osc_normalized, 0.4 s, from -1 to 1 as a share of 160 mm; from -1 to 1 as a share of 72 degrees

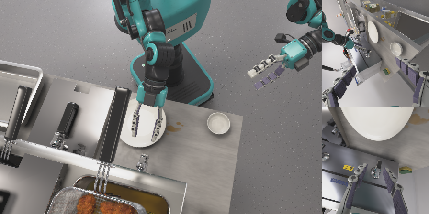R 501 -386 163, 49 -56 -67, 70 71 -8, 50. L 549 -13 208, -4 -90 -43, 14 42 -90, 112. Camera 703 -396 911, -31 12 -94, 51 86 -6

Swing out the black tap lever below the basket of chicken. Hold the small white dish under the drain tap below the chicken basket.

[0.069, -0.005, -0.061, -0.003, -0.045, -0.003, 0.14, 0.116, -0.151, -0.314, 0.045, -0.403, -0.297, -0.86]
